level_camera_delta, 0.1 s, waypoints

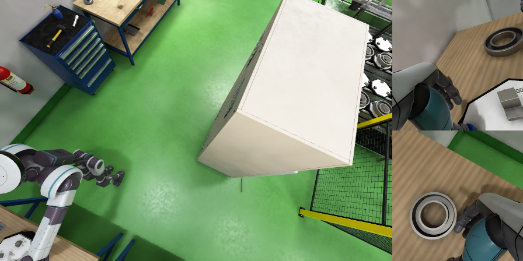R -1615 1625 -417, 59 69 -42, -67 70 23, 50, tips 21 23 153, 30 93 155, 5 93 154. L -1376 1670 -647, -1 100 0, 94 1 34, 38, tips 21 -29 153, 30 -88 154, 5 -88 155. Base. Camera 1769, 10 95 31, 99 -11 0

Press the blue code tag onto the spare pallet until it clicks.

R499499498500500500501t500500499m500501500 L496476505505488502502t500502501i500500500m500500500 B500499500
